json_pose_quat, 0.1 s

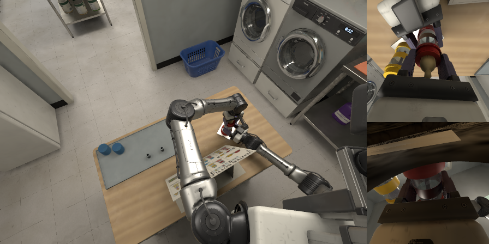R 557 111 74, 59 81 -5, -81 59 0, 55. L 559 113 142, 0 0 -100, -38 92 0, 51. Base. Camera 47 287 1002, 48 10 -87, 13 -99 -4
{"right": {"position": [0.557, 0.111, 0.074], "rotation": [0.615, -0.328, 0.645, 0.312], "gripper": 0.055}, "left": {"position": [0.559, 0.113, 0.142], "rotation": [0.001, -0.195, 0.981, 0.002], "gripper": 0.051}, "base": [0.000, 0.000, 0.000]}

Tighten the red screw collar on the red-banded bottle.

{"right": {"position": [0.557, 0.112, 0.074], "rotation": [0.614, -0.330, 0.645, 0.312], "gripper": 0.045}, "left": {"position": [0.558, 0.112, 0.142], "rotation": [0.001, 0.000, 1.000, 0.001], "gripper": 0.041}}
